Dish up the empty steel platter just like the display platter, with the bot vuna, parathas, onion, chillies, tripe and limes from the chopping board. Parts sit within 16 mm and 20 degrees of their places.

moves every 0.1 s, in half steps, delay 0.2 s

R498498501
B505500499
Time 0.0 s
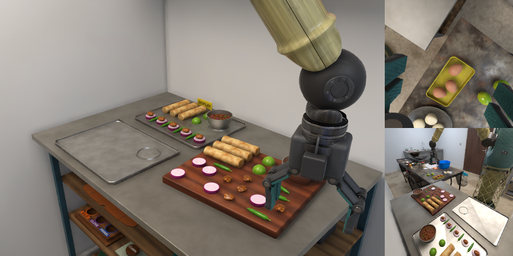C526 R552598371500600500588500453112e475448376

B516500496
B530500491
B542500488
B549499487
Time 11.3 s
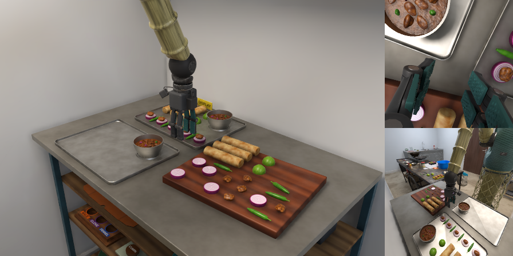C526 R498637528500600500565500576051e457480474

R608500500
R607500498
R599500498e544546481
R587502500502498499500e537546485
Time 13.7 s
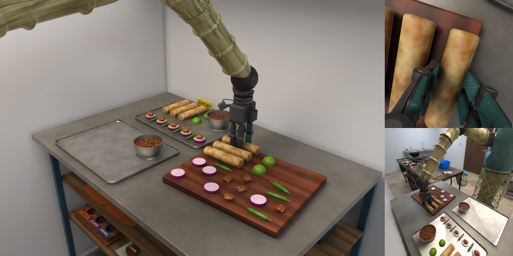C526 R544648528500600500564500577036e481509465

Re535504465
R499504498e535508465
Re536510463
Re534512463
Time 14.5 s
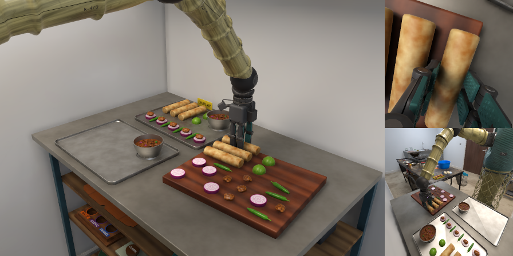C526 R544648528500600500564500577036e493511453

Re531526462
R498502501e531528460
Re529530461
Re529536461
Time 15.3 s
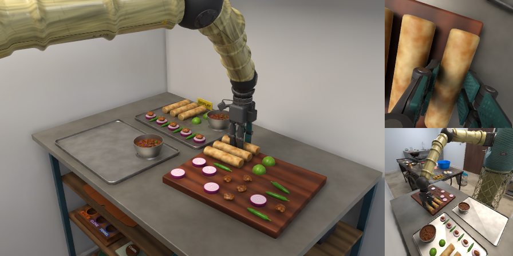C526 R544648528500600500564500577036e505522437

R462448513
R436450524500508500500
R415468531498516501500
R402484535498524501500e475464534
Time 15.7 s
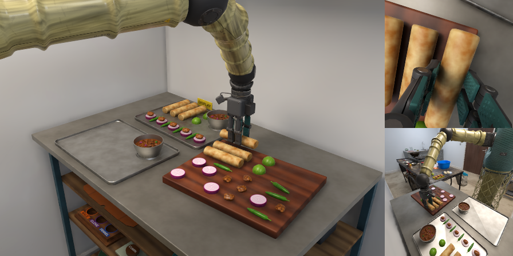C526 R541640529500600501564499577036e506517433

R398492536500534500500e474470536
R398496536500540500500e468472543
R398498536500540500500
R396500537500540500500
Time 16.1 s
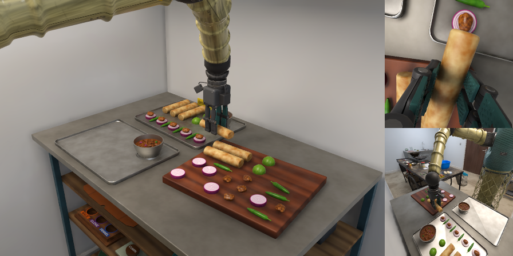C526 R521636536501600500578499563036e501508440

R396498537500540500500
R396496537501540502500e453480554
R398500535501540502500e450480551
R400500536500542500500e444480553
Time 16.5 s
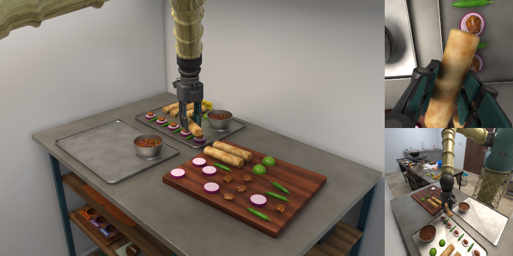C526 R498636545501600500593499536036e491501452

R399498538500542500500e440482554
R397498539500540500500e434484556
R398498536500540500500e433484552
R398500535500540500500
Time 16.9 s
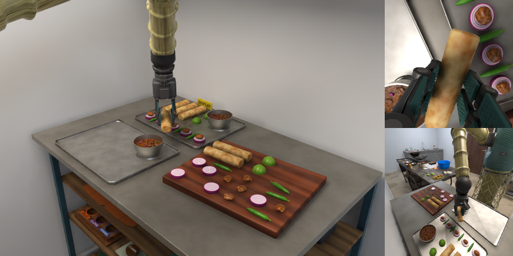C526 R476636553500600500600500505036e479497464

R398500536501540502500
R398498536500540500500
R398498536500540500500
R398504536502540499500e422500543
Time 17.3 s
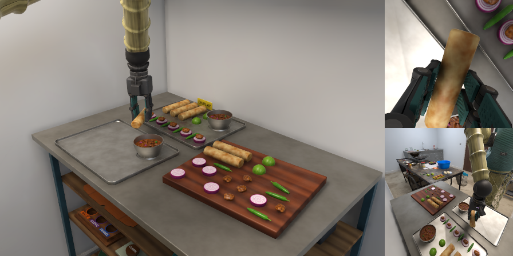C526 R453636561500600500597500475036e463494476

R400512536502540499500e427510540
R410524533500538500500e436524536
R423538528501534502500e444534534
R444546521503528501500e455540530
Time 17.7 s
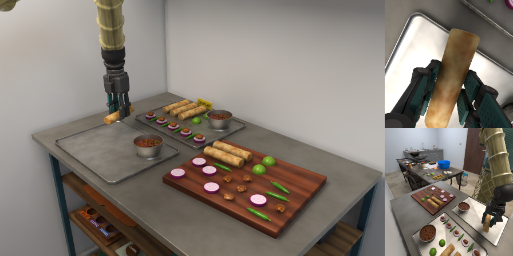C526 R431637569501600500584499446036e445494486

R470544510502518499500
R491532503500510500500
R498516501
hold
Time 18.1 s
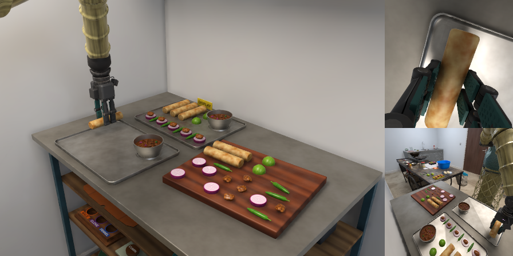C526 R418646574501600500571499430036e435502492

hold
R499498498
hold
hold
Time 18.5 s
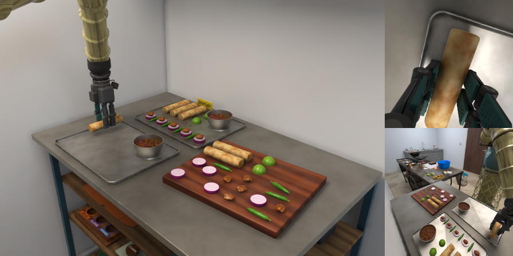C526 R418649574500600500570500428036e435503493

R502498499
hold
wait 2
R499512498
R499526498
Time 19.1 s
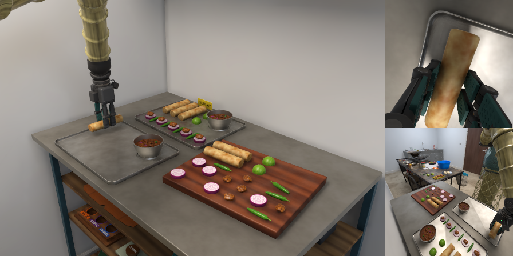C526 R418648574500600500570500428036e435503493

R499526498
R500518500502500499510
R500508500502500499506
hold
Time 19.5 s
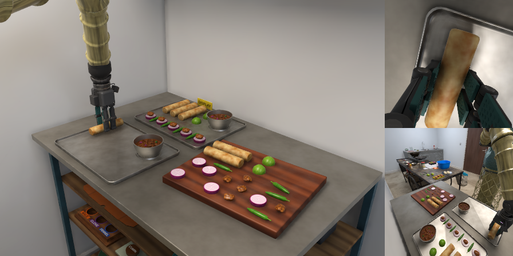C526 R418653574500600499570500428036e434506494

hold
R500496500
R500482500
R502462499
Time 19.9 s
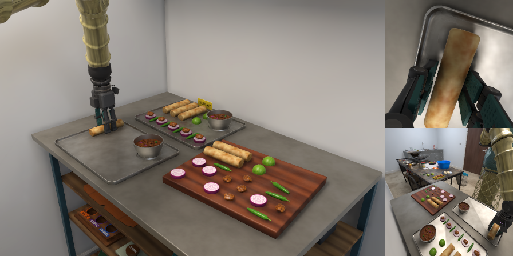C526 R418654574500600500570500428042e434507494

R511444494500498500500
R525438485498494501509
R552446474498486501500e552456468
R577464466500476500500e573468460
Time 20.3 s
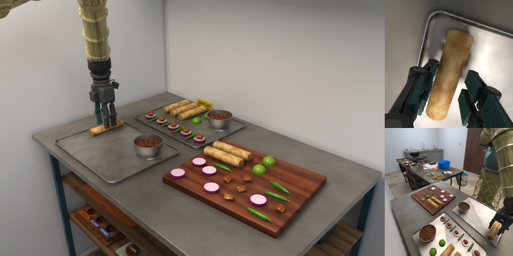C526 R419646573501600501570500429042e435500492

R592480459500468500500
R593490456498462501500
R590498455498460501500
R593500456500460500500e581504452
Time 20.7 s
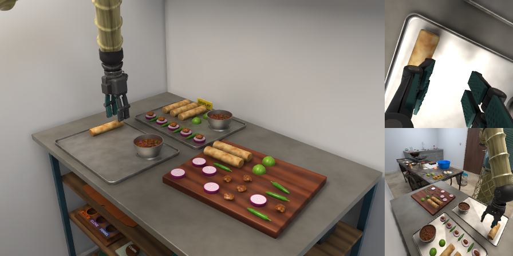C526 R434637566501600501581500442051e448492484

R593500456500460500500e581508447
R593500456498460501500e577510447
R593498456498460501500e573510446
R593500456500460500500e568510445
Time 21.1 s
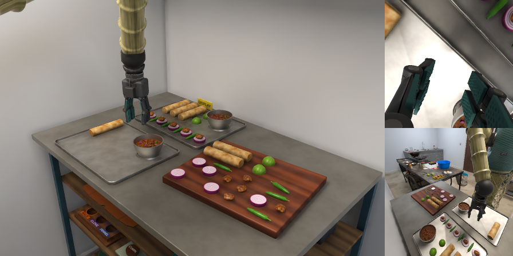C526 R455637556500600500595500470051e466493473

R593500456500460500500e565510442
R593498456499460498500e564514440
R593500456499460498500
R593500456500460500500
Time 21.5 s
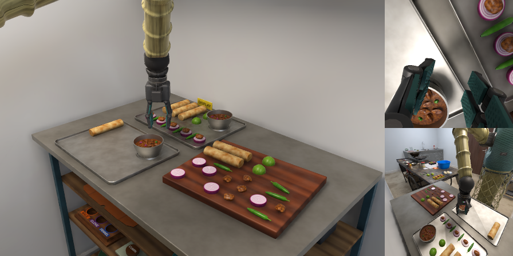C526 R476637546500600500600500500051e482495461

R593500456500460500500
R593500456500460500500e551522438
R593500458500460500500e549528439
R593500458499460498500e543526441
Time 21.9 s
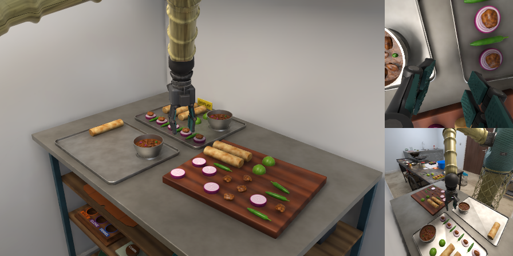C526 R497637536500600500595500531051e495499447

R593498456499460498500
R589498457500460500500
R582500462500464500500
R573504465500470500500
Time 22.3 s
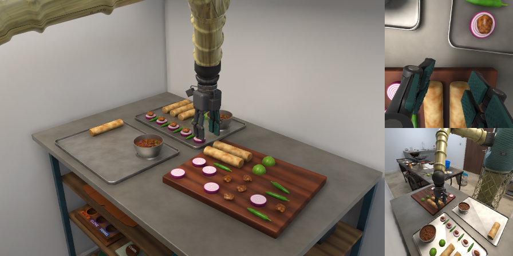C526 R518637527500600500581500559051e504504433

R555504475499478498500e518522471
R539504483499488498500e512518479
R518502492e505508490
R503500497e501500497
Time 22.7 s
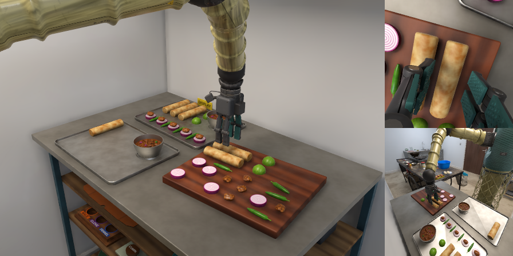C526 R534638519500600500565500576051e510509425

Re499496503
hold
R498500501500498500493
R498512501
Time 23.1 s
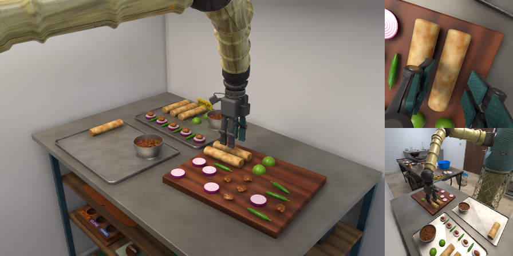C526 R536638518500600500564500577051e510510423

R499526503
R499536503500502500500
R498536501
R497528499
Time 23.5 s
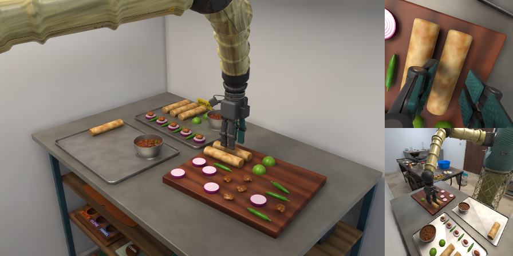C526 R536641518500600500563500577044e510512425

R498518501502500499491
R498510501
hold
hold
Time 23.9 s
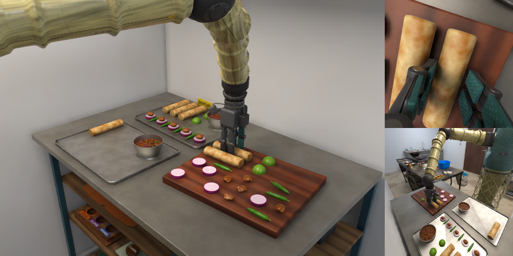C526 R536648518500600500564500577042e510516427

R500496500
R500482500500500500497
R496464501500500500496
R477450508500502500509e499468496
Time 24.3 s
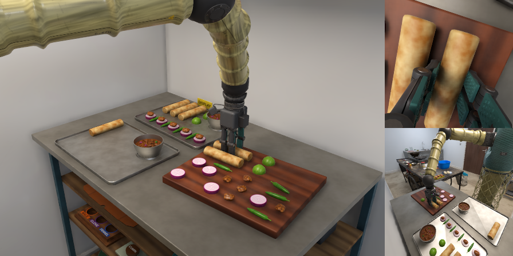C526 R536648518500600500564500577036e510516427

R455448517497504499500e492462503
R432460529497514499490
R412476538500524500509
R403488539500534500500
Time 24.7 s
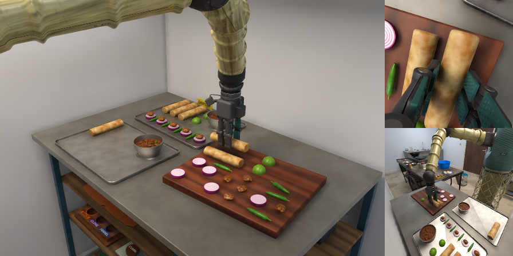C526 R532639520500600500565500576035e509509426

R403492539501542502500e466470549
R403498539501544502500e463476553
R406498540500544500500e460478556
R404500541500544500500e455480560
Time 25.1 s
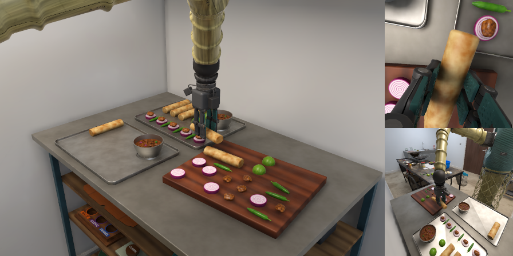C526 R512635528500600500582500557035e502501436

R403500539500544500500e450478559
R403498539500544500500
R406496540500544500500
R403498539501544502500
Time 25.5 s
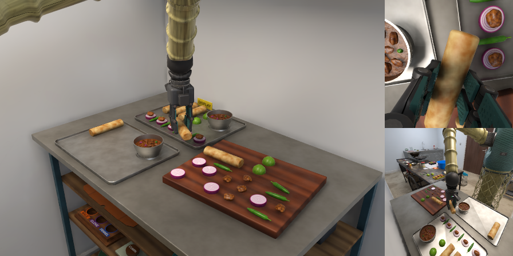C526 R491636537501600500596499527035e492496449

R403500539501544502500e439486557
R406498540500544500500e435490558
R406498540500544500500e430488555
R404498541500544500500e426488555
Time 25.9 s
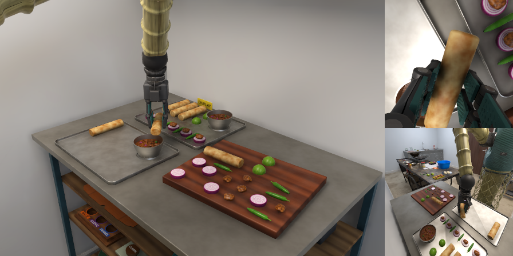C526 R469636546500600500600500493035e478491462

R403500539500544500500e421490554
R405504538500544500500e421496552
R407510538501544502500e421502548
R419520534503540501500e428510543
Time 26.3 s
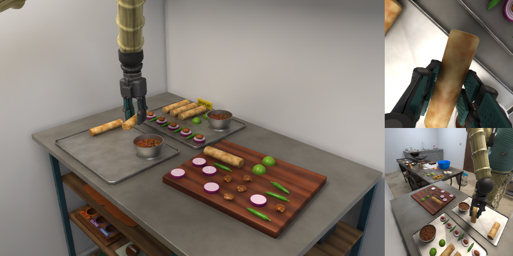C526 R448636555500600500592499460035e462489475

R434528529502536499500e439518538
R457532517500526500500
R478532510500514500500
R492520503500506500500
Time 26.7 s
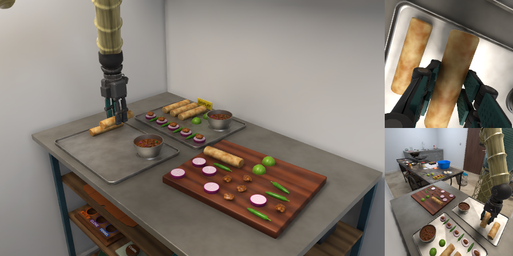C526 R430640563500600500575500434035e446491485

R498506501
hold
hold
R502510499
